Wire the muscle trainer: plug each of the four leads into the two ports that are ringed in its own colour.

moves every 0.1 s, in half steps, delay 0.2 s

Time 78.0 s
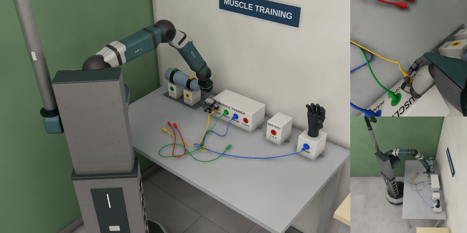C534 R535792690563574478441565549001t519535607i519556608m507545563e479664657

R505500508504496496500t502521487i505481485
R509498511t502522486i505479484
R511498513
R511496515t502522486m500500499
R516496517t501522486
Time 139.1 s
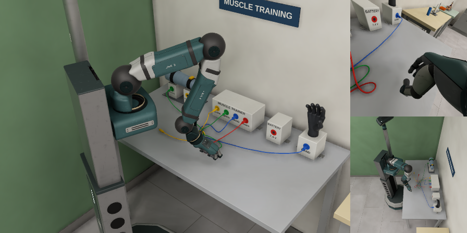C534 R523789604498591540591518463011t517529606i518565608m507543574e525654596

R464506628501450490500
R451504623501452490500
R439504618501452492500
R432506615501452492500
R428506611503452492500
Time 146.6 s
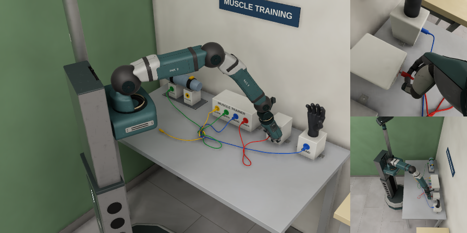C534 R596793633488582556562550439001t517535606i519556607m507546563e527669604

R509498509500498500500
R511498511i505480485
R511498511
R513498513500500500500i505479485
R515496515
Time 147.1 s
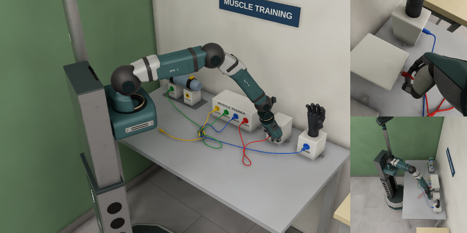C534 R596793634488582556562550439000t516536605i519556608m507545563e527670604

R517496514
R515498515
R515498515
hold
hold
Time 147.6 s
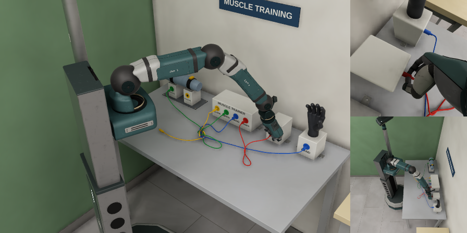C534 R597792635487582556561551439000t515536605i519556608m507545563e527671605

hold
R511498507
R504498504500500498500
R500498498
R497498494500500500500
R498498496
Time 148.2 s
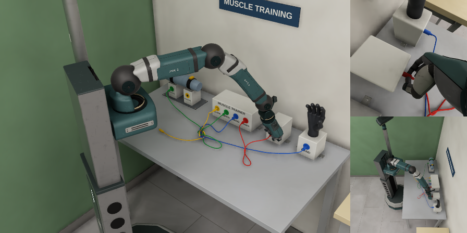C534 R597792635488582556561550439000t516536606i519556608m507545563e527670605

Rt504522486
R500498496t503520487i504481486m500501499
Rt503521487i505480486
Rt502517490i503484489
R500500500t501506497i501494497m500499501
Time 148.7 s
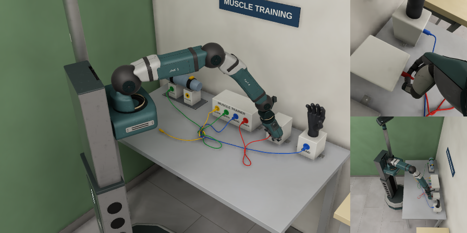C534 R597792635488582556561550439000t517535606i519556608m507545562e527669605

R502500502t500499500i500501500m500499501
Rt500497500i499503500
R500500502t500495500i499505500
Rt501492500i499509499m500499505
R498500500i499507499m500500506
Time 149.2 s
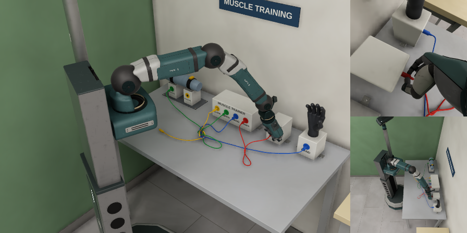C534 R597792635488582556561550439005t517532606i518559608m507545563e527670604

Rt501499500m500500506
Ri500501500m500500506
R500498498i500499500m500499505
R491484491
R478468484500502500500m499500502
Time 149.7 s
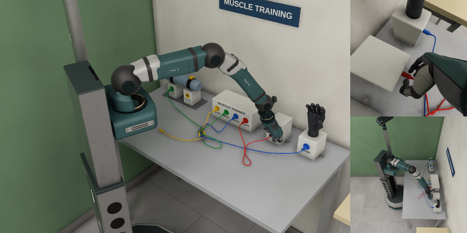C534 R597792635488582556561550439011t518528606i517566607m507544572e527669605

R452452482500498498500
R424446487500492496500
R400456509499482492500m500500501
R387476533499474490500
R380488547497468490500
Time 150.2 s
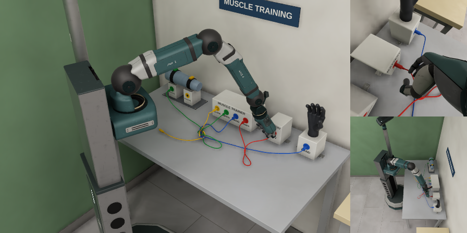C534 R582781632488583555566548442010t518529606i518565607m506543574e522650604

R380490549497466490500
R378490551499466488500
R378490551499464488500
R378490553499462488500
R378492551499462488500
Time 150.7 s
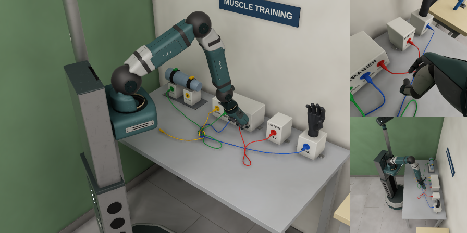C534 R551778644482585549585539465010t518529606i518565607m506543574e512639614

R376498550501460488500
R374502546501458486500
R373512540501454484500
R371520534503452484500
R372528528503452484500
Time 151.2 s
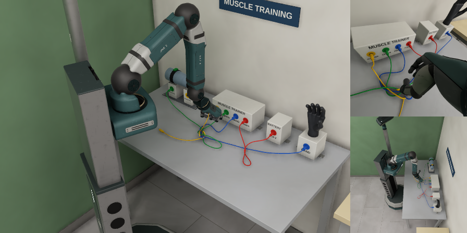C534 R519778654476588540596526500010t518529606i518565607m506543574e502638629

R373534522504452482500
R375538520504450482500
R379538517504450482500
R391536514507454483500
R405532511507460485500
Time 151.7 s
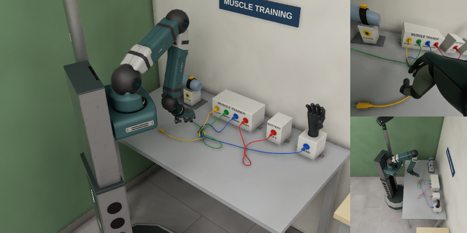C534 R488787659475592531590509543010t518529606i518565607m506543574e490653648

R428524509505470489500
R450516507503478494500
R474508504
hold
R498500502
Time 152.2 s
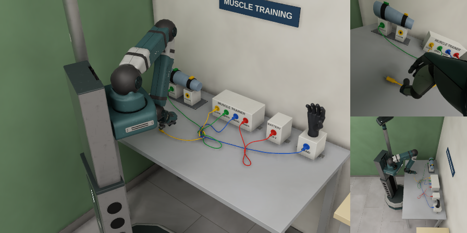C534 R472792661476593529577500564010t518529606i518565607m506543574e479664658

hold
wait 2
R493512509500496500500
R483526516500492500500
R478536522500490500500
R478542522500490500500
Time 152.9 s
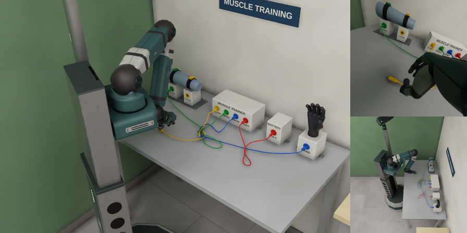C534 R470794662475593528576500566010t518529606i518565607m506543574e477667659

R482538518500492500500
R489532511
R494526505500498500500
R498522502t500505500i501495500
R500516500
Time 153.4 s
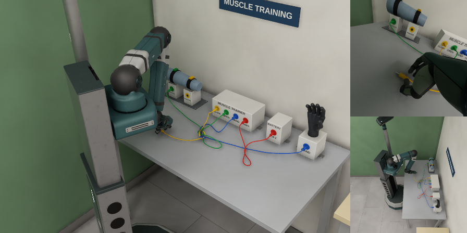C534 R466804667474593527571500570010t518529606i518565607m506543574e473675662

R500508500
Ri500495500
R500504500
Rt499501501i500496501
Rt500498500i500500501
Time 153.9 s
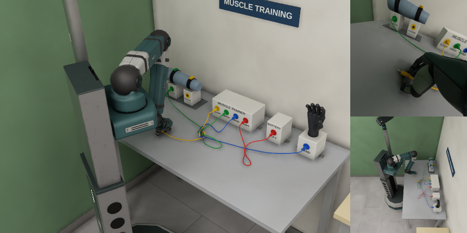C534 R466806667474593527571500571003t518534606i518559607m506543574e472677662

Rt500502499i501497499m500500499
Rt500506496i501494496m500500497
R500502500t500509496i501492496
R500490500m500500497
R500474500t501508497i502492497m500500497
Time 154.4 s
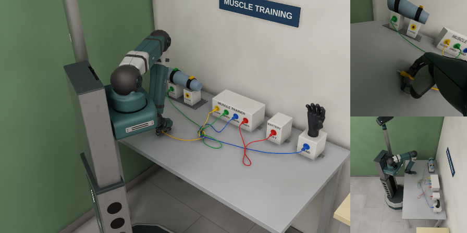C534 R466806667474593527571500571000t518535605i519556606m506543573e472677662

R500452500t501506498i501494498m500500497
R500438502500504504500t500503499i500497499m500500497
R507444511499516514500m500500497
R512460521500530524500m500500497
R515478529499538532500m500500497
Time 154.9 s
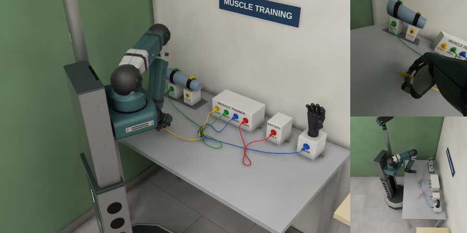C534 R466796667472592527573502569000t518535606i519556608m506543568e472664660

R517490531499542534500
R517496531499544534500t501503498m500501498
R517498529499546534500t501504498i501496498m500501498
R519498530497546534500
R517498531497546532500m500501499
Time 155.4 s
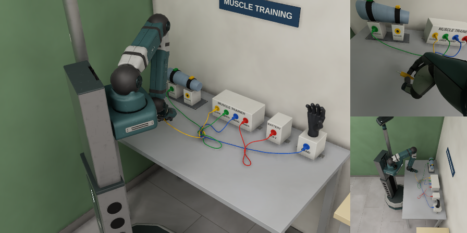C534 R469791675458582540588526539000t518535606i519557608m506544564e473656658

R517498533497546532500t501505498i501495497
R517498531497548530500t501506498i501494497
R517498531497548530500t501507497i501493496
R517498531497548528500t501508496i501492495
R515496533497550528500t502509496i502491495
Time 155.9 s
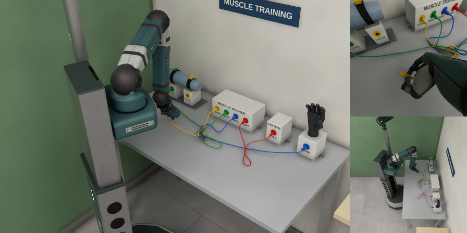C534 R473791684456570557585553500001t518535606i519556607m506545563e472652657

R515496533494550527500
R515496533494550527500t502510495
R515498533494548523500i501490495
R516498539496538518500
R516500545495528512500t501508496i500492495
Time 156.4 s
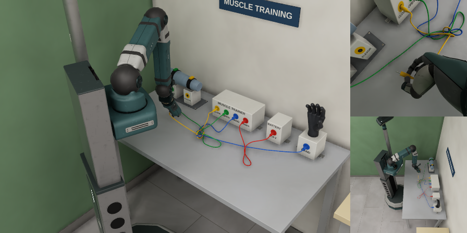C534 R477790693469563571561571464000t518535606i520556608m506545563e471649657

R518502545497518508500t501507497i500493496
R518504543496508504500t501504499i500496498m500500499
R518504541
R518504541t501504498
R518506539500498498500
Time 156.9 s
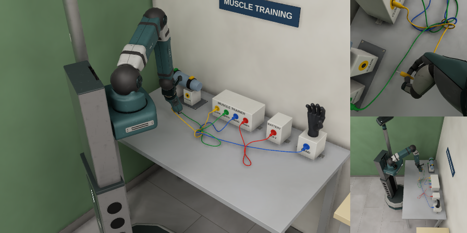C534 R482790705477563574547574451001t518535606i519556608m506545563e470651657

R518504541500496498500
R518504541
R518504541500498498500
R515506537498496498500
R515504533
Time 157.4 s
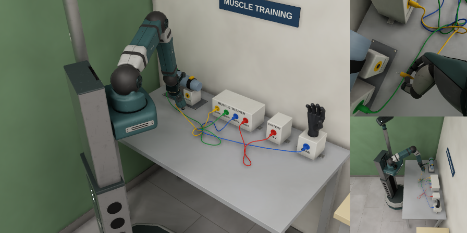C534 R487791716476564573548573452001t518535606i519556608m506545562e472656659

R510502521
hold
hold
hold
R504500504502506500500
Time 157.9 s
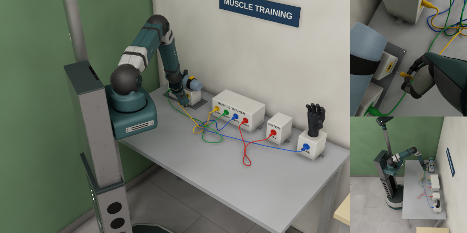C534 R489792721475564572549573452001t518535606i519556608m506545562e472659659

R509500507504510502500
R511500511506512501500
R511500513506514501500
R511500513504510502500
R511500511
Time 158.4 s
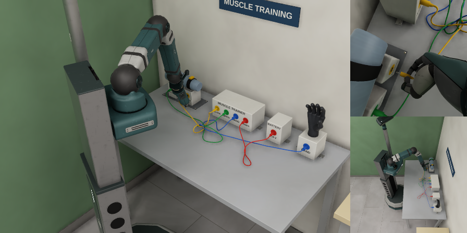C534 R491792723480561577544575451001t518535606i519556608m506545562e472660659

R511498511
R511498509
R507498507t500505498i501494497
Rt500506498m500500501
Rt500507497i501492496
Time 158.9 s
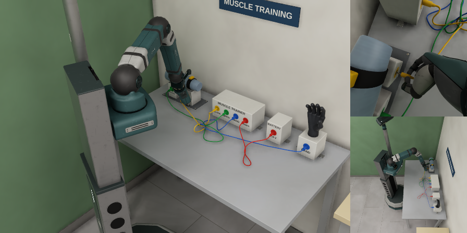C534 R493792726482561577543576451001t518535606i519556608m506545562e473661659

Rt501508496
Rt502509496i502490495
Rt502510495i502490494
R500500500
R495500494
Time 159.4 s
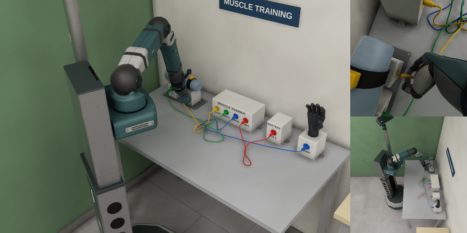C534 R493792726482561577543576451001t517535606i519556608m506545563e473661659

R493500493
R493500495t501507497i501493496m500500499
R498500496t501505498i501495497
hold
hold
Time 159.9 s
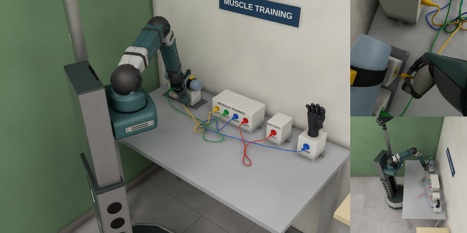C534 R492792725482561577543576451001t517535606i518556608m506545562e473661659

R500500500
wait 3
R500500500504504500500
R500500500506508501500
R500500498508510501500
R500500500510510501500
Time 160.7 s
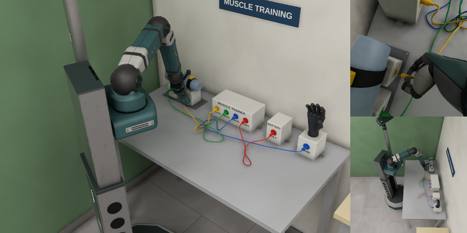C534 R492792725484559579542577451001t517535606i518556608m506545562e473661660

R500500500512510501500
R500500500512512501500
R500500500510512503500
R500500498510512503500
R500500498510512503500
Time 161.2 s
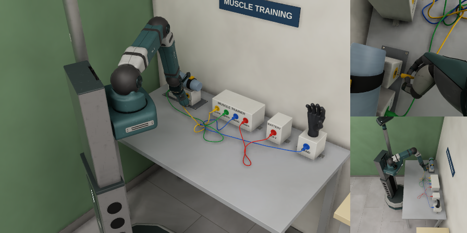C534 R493792725491551586536582456001t517535606i518556608m506545562e472661660

R502500500510510503500
R504500504510510501500
R505500506508508501500
R507500507
R509498509
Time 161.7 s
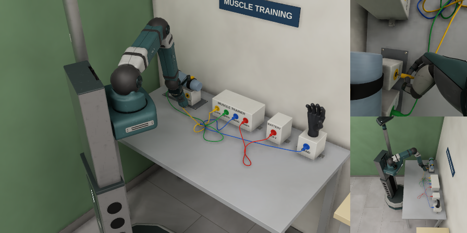C534 R493792726498543590530586460001t517535606i518556608m506545562e472663660

hold
Ri501494497m500500501
Rt501507497i501493496
Rt501508497i501492496
Rt502509496i502491495
Ri502490495
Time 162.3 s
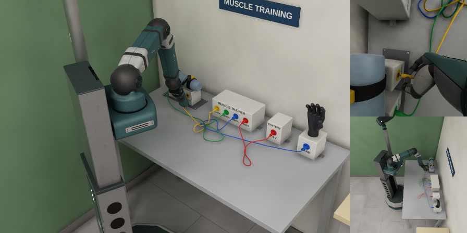C534 R494791727498542591530587460001t517535606i518556608m506545563e473663660

R502500504t502514492i503486491m500500501
R505500508t503521487i504480486
R509500511t504523485i505479484
R511498513m500500499
R511498513
R513498515500500500500
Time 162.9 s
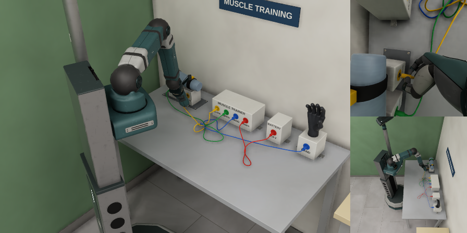C534 R495791727498542591530586460000t517535606i519556608m506545564e473663660

R514498517i505478484
R514500519500500500500
R514500517
R511500515
hold
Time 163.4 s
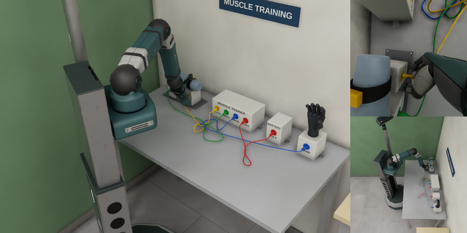C534 R497791729499543590531586460000t515536605i518557609m506545563e474664660

R509500513
hold
R507500511
R505500506
R500500502
R496500498500498500500
R494500497t506523486i505477482
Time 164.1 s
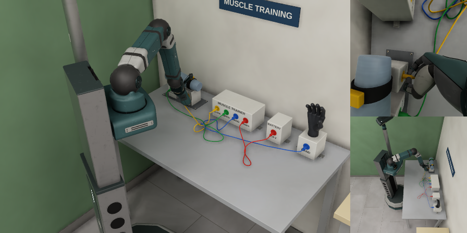C534 R497791729499543590531586460000t514536606i518557609m506545563e474664660

hold
hold
hold
R498502498t506521486i505478483m500500501
R498502500t504512493i502488490m500499504
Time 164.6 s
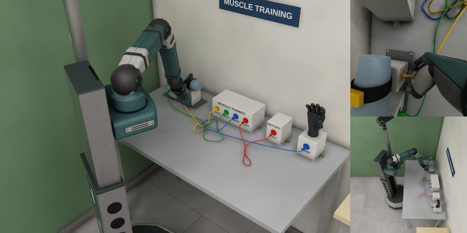C534 R497791729498543590531586460000t515536606i519557610m506545563e473663660

Rt503499499i500502496m500501507
R498500498t502493502i499508498m500499510
R502500498t501491502i496509498m500499509
R502500498t500491502i497509500m500500508
Rt500497499i499503500m500500506
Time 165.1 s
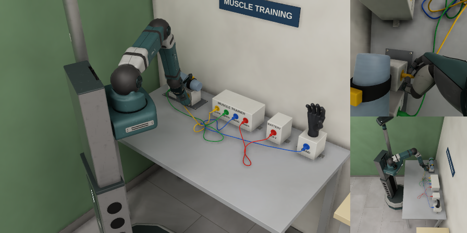C534 R496791729498543590531586460007t518531607i518563607m506543572e473663660

hold
R500500498i500498500m499501504
R503492492
R505482484500502500500
R506472481
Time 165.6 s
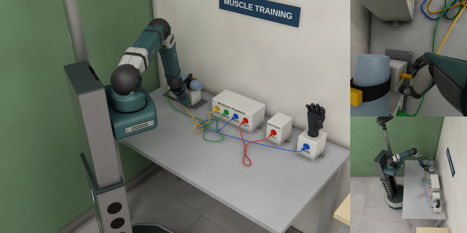C534 R496790728498543590531586459011t518528606i517566607m506543577e473662660

R504462482t499494500i499506500m500500499
R497446484t499491500i499509500m500500498
R484434481
R463436467500496500500m500500498
R443442449500492500500m500500498
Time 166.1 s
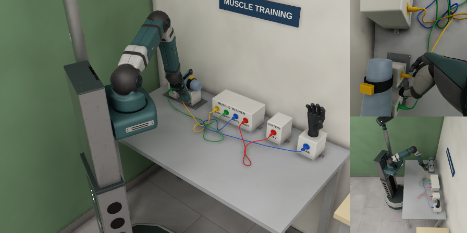C534 R496779723499543590531586459023t517521606i517573607m506544576e473650656

R430446436500490500500
R423448431500490500500
R428454436500488500500
R437460446500490500500
R452470460500492500500
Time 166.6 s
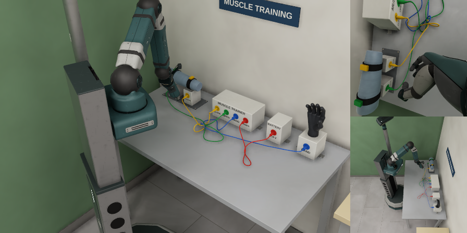C534 R479764707491543590534586462025t517519606i516575607m506544574e464632650

R465480473500494500500
R481490486
hold
hold
hold
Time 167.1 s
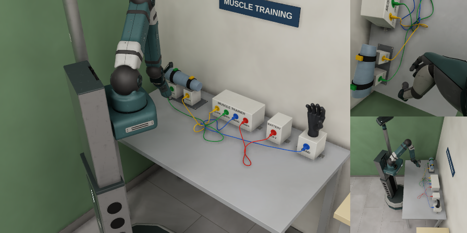C534 R471760701487543589535586464025t517519606i516575607m506544574e460627646

R508502499497488492500t500505500i500495500
R520506496494476482500t501509500
R533508493489460471500t501509500
R545510492485444463500i501495500
R551512489480434458500t500499500i501495500
R553514489478430458500t500498500
